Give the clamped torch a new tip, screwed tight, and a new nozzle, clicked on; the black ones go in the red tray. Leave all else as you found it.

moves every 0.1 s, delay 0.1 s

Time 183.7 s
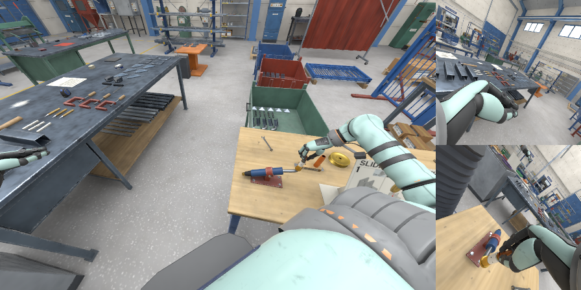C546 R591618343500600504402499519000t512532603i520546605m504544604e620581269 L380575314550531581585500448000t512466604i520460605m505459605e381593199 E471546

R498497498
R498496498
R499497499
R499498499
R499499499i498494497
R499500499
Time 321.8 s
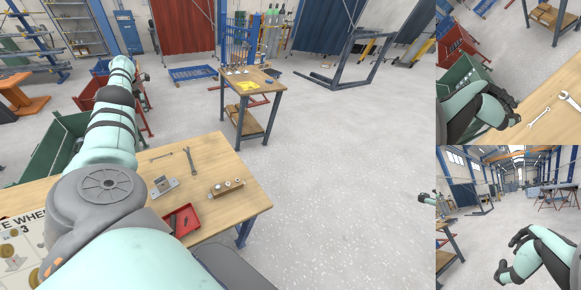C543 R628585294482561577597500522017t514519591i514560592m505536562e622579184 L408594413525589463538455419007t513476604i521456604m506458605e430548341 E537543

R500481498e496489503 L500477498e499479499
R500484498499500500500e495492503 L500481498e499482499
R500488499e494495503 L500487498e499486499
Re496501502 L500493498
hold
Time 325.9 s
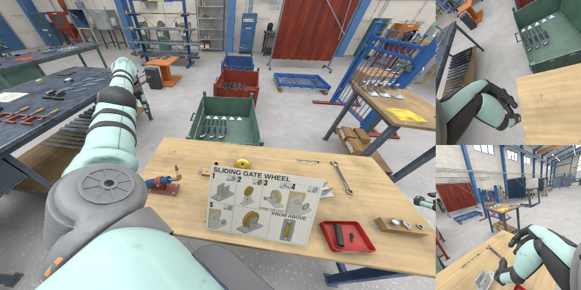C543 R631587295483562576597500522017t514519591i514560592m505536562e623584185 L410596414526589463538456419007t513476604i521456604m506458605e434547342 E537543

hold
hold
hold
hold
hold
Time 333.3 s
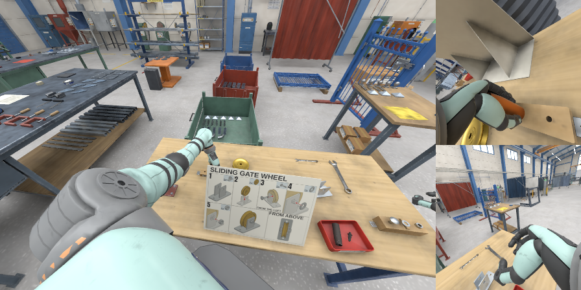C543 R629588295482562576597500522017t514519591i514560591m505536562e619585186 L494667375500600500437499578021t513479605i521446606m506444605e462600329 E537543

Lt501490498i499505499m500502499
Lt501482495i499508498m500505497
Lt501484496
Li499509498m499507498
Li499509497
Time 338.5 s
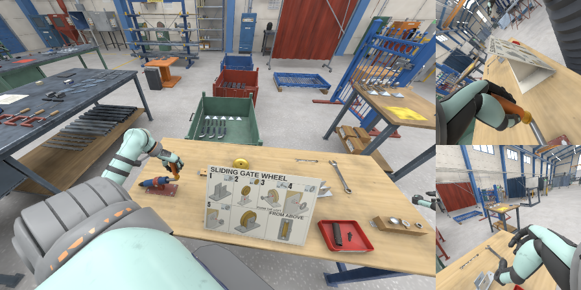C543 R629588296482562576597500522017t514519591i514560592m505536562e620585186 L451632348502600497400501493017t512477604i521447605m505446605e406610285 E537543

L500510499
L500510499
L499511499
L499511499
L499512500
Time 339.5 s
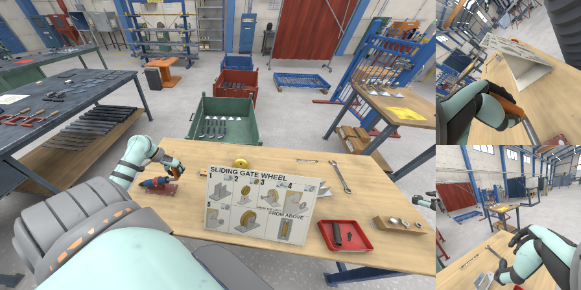C543 R629588296482562576597500522017t514519591i514560592m505536562e620585187 L451639348502600497400502493017t512477604i521449605m505446604e410614284 E537543

L499500500
L499496500e500500501
L499496500
hold
hold
Lt501485496i498507498m500506498
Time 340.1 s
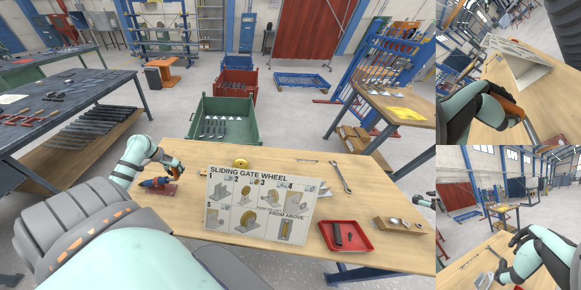C543 R629588296482562576597500522017t514519591i514560592m505536562e620584186 L451638348502600497400502493017t513477604i521448605m505446604e410614283 E537543

Lt500495499i499502499m500502499
Lt500501500i500499500m500499500
Lt500501500i500499500
Lt500502500i500499500m500499500
Lt500502500i500498500m500498500
Lt500505500i500493500m500494500
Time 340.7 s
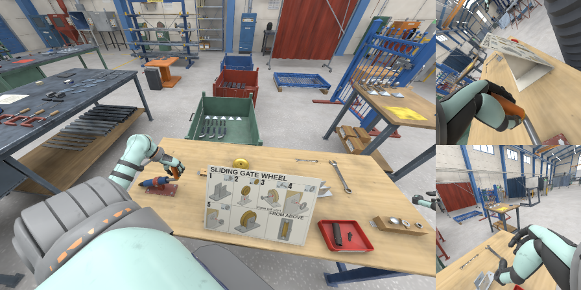C543 R629588296482562576597500522017t514519591i514560592m505536562e620585186 L451638348502600497400501493022t512479604i521445605m505443605e410613283 E537543

Lt500506500i499490500m500492500
Li499493500m501495500
Lt500502500
hold
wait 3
Le504503500
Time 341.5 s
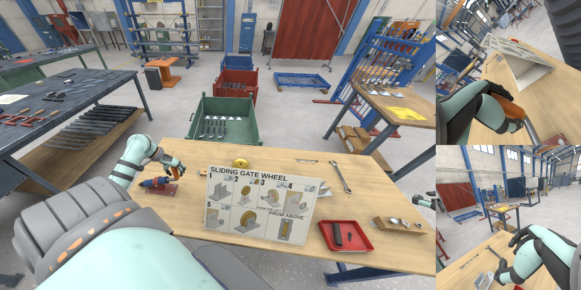C543 R629588296482562576597500522017t514519591i514560592m505536562e620585186 L451638348502600497400501493036t512485604i520436606m506436605e410613283 E537543

Le511507500
Le514509501
L500488500
L500474499
L500462499
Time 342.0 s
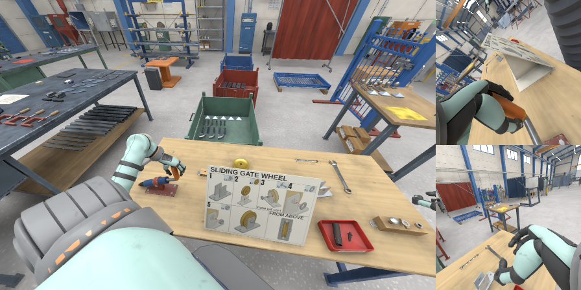C543 R629588296482562576597501522017t514519591i514560592m505536562e620585186 L451636348502600497400501493036t512485604i520436606m506436605e413615284 E537543

L500454500e476475516
R499498499 L501450500499499499500e478472518
L503450501498497498500e480470519
L505450502498496498500e483470519
L507450502498495497500e486469520
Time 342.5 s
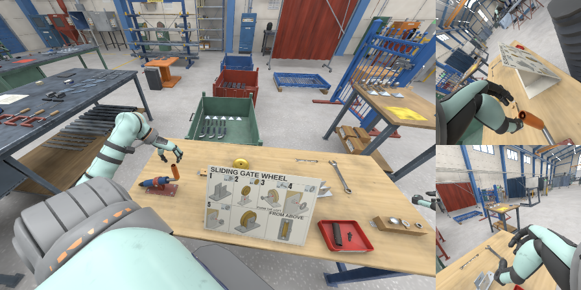C543 R629588296482562576597500522017t514519591i514560592m505536562e620585187 L452612348502600496400502491036t512485604i520436606m506436605e401601293 E537543

L508449502498495497500e487468519
L507449502498495497500e490467519
L508449501497494496500e492467518
L509450500497493496500e494467516
L510451498496492495500e496468514
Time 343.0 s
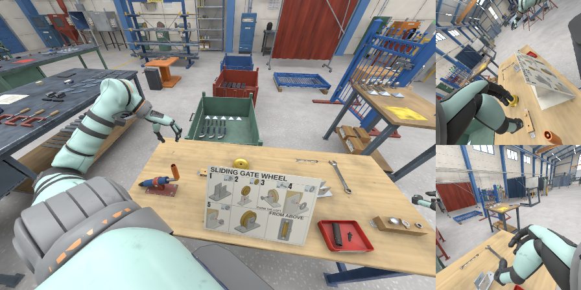C543 R629588296482562576597500522017t514519591i514560592m505536562e620585186 L456584350508599492402506481036t512485604i520436606m506436605e394583303 E537543

L512451495495490494500e497470511
L516458489494487493500e497480505
L519466483493484492500
L521477478492481490500
L523488474491479489500
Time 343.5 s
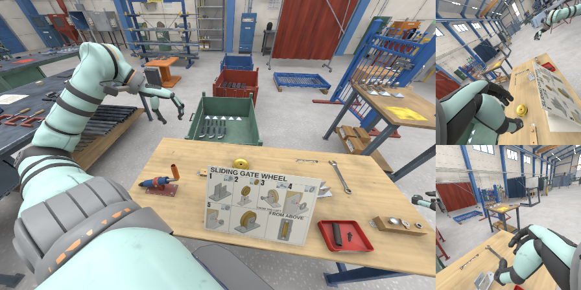C543 R629588296482562576597500522017t514519591i514560592m505536562e620585186 L465561345521597485410513459036t512485604i520436606m506436605e392569308 E537543

L528495480491479489500
L533498491490479488500
L537500505490479489500
L540500517491480490500e508485518
L540499526493482490500
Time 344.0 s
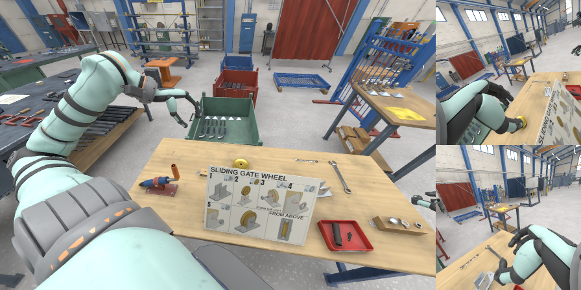C543 R629588296482562576597500522017t514519591i514560592m505536562e620585187 L482558339546587482437518424036t512485604i520436606m506436605e391567308 E537543

L538499531494484492500
L536500532494486493500e516467524
L536501532495487493500e519467523
L534506533495486493500e522468522
L531513532495485493500e525498526
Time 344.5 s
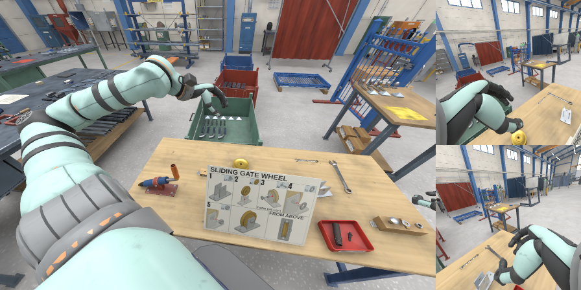C543 R629588296482562576597500522017t514519591i514560592m505536562e620585186 L504558355563577487464513407036t512485604i520436606m506436605e400550320 E537543

L528522528495485493500
L527530523495486493500
L523538517496488494500
L519543511496489495500
L515544506497490496500
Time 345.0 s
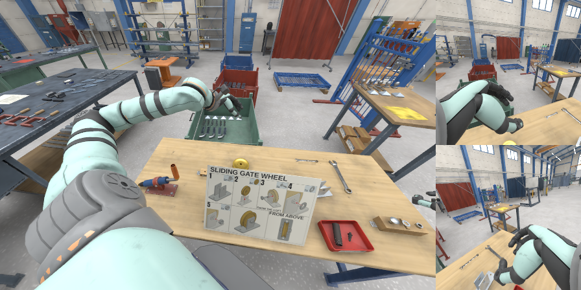C543 R629588296482562576597501522017t514519591i514560592m505536562e620584186 L520572369575567496490506401036t512485604i520436606m506436605e414563332 E537543

L511543504497491497500
L508535502498493497500
L506526501499495498500
L503514500
L500504499500499500500
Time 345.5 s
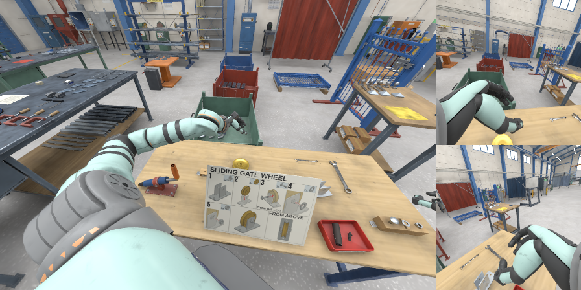C543 R629588296482562576597500522017t514519591i514560592m505536562e620584186 L527593372579562504505500400036t512485604i520436606m506436605e422582331 E537543

hold
hold
hold
hold
hold
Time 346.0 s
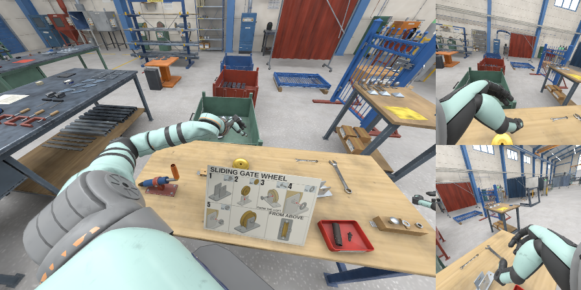C543 R629588296482562576597500522017t514519591i514560592m505536562e620585186 L527595372579562505506500400036t512485604i520436606m506436605e423584331 E537543

hold
hold
hold
hold
hold
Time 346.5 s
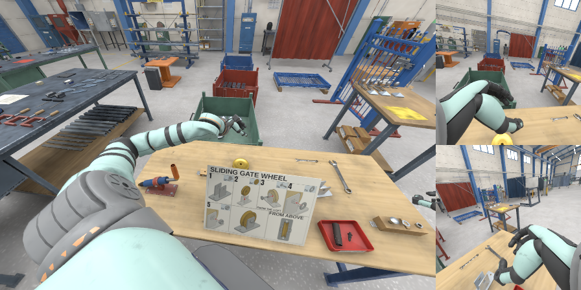C543 R629588296482562576597501522017t514519591i514560591m505536562e620585186 L527595372579562505506500400036t512485604i520436606m506436605e423584331 E537543

done
